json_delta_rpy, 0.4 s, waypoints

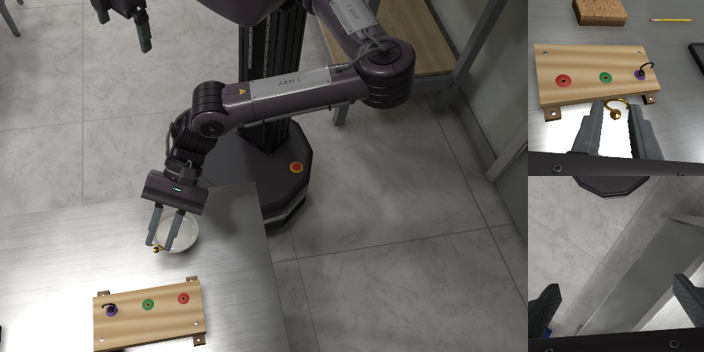R 376 -2 266, 0 0 -100, 0 100 0, 110. L 611 306 110, 76 23 -61, 48 -83 28, 24. Camera 809 665 946, -44 -31 -85, -63 77 5

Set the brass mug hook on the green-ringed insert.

{"right": {"position": {"x": 0.0, "y": -0.1, "z": -0.1}, "rotation": {"roll": 0.1, "pitch": 0.0, "yaw": 0.0}}, "left": {"position": {"x": 12.6, "y": 4.9, "z": -6.2}, "rotation": {"roll": 15.9, "pitch": 2.9, "yaw": -4.9}, "grip": 0.17}}
